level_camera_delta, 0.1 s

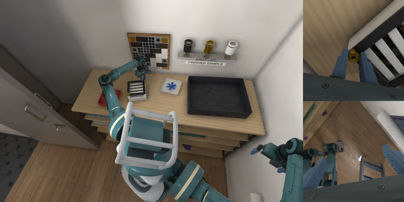R 484 772 143, 0 100 0, 75 0 -67, 110. L -137 951 845, 0 100 0, -77 0 -64, 22. Base. Camera 1055, -6 84 55, 100 7 0

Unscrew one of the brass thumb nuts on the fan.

R500500500 L500501500500438500479 B500500500
